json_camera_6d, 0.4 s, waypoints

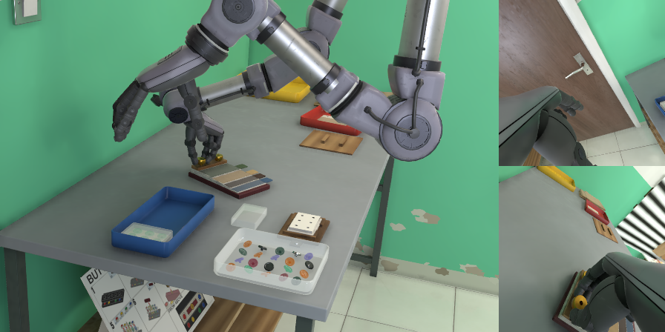R -123 -20 1669, -8 93 35, 71 -20 68, 17, tips 15 29 124, 22 61 126, 5 62 125, -12 43 56, -28 40 51. L -130 -52 991, -7 93 35, 100 6 3, 96, tips 15 12 123, 26 -105 124, 5 -106 125, -16 -106 122, -40 -102 103. Base. Camera 626, 6 -93 -35
{"right": {"position": [-0.123, -0.020, 1.669], "rotation": [-0.704, -0.301, 0.643, 0.706, -0.201, 0.679], "gripper": 0.017, "thumb": [0.015, 0.029, 0.124], "index": [0.022, 0.061, 0.126], "middle": [0.005, 0.062, 0.125], "ring": [-0.012, 0.043, 0.056], "little": [-0.028, 0.040, 0.051]}, "left": {"position": [-0.130, -0.052, 0.991], "rotation": [-0.004, -0.353, 0.936, 0.998, 0.061, 0.027], "gripper": 0.096, "thumb": [0.015, 0.012, 0.123], "index": [0.026, -0.105, 0.124], "middle": [0.005, -0.106, 0.125], "ring": [-0.016, -0.106, 0.122], "little": [-0.040, -0.102, 0.103]}, "base": [0.000, 0.000, 0.000]}

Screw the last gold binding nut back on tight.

{"right": {"position": [-0.120, -0.019, 1.668], "rotation": [-0.228, -0.359, 0.905, 0.972, -0.027, 0.234], "gripper": 0.002, "thumb": [0.016, 0.046, 0.119], "index": [0.022, 0.054, 0.123], "middle": [0.005, 0.052, 0.122], "ring": [-0.012, 0.043, 0.056], "little": [-0.028, 0.041, 0.051]}, "left": {"position": [-0.129, -0.051, 0.990], "rotation": [-0.003, -0.353, 0.936, 0.998, 0.060, 0.026], "gripper": 0.096, "thumb": [0.015, 0.012, 0.123], "index": [0.026, -0.105, 0.124], "middle": [0.005, -0.106, 0.125], "ring": [-0.016, -0.106, 0.122], "little": [-0.040, -0.102, 0.103]}, "base": [0.000, 0.000, 0.000]}
